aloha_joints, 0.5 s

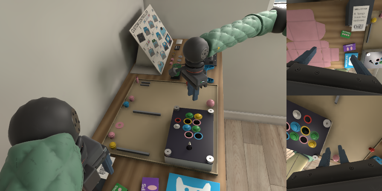R joints 87 44 -84 112 -91 94 15, 717 -141 898, 0 0 -100, 80 -60 -1, 25. L joints 107 62 -93 104 100 -99 43, 741 393 1043, 0 0 -100, 0 -100 0, 110. Torso joints 543. Base. Camera 514 460 1447, 46 -61 -65, -84 -52 -11
[1.863, 1.079, -1.629, 1.822, 1.750, -1.725, 0.753, 1.00, 1.516, 0.765, -1.463, 1.952, -1.585, 1.645, 0.257, 0.23, 0.543, 0.000, 0.000, 0.000]

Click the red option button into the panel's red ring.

[1.860, 1.081, -1.630, 1.823, 1.747, -1.720, 0.752, 1.00, 1.496, 0.880, -1.463, 1.828, -1.608, 1.625, -0.180, 0.23, 0.546, 0.000, 0.000, 0.000]
